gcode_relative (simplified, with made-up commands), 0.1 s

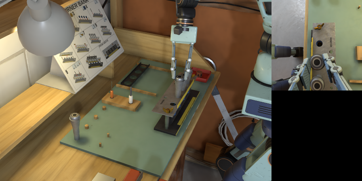R 356 84 204, -9 33 -94, 97 26 -1, 32. Base. Camera 55 1199 835, 34 -78 -53, -91 -41 2

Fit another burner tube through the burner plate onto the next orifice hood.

G91 G1 X-0.6 Y-0.1 Z-2.0 A0.0 B0.0 C0.0 S0.0
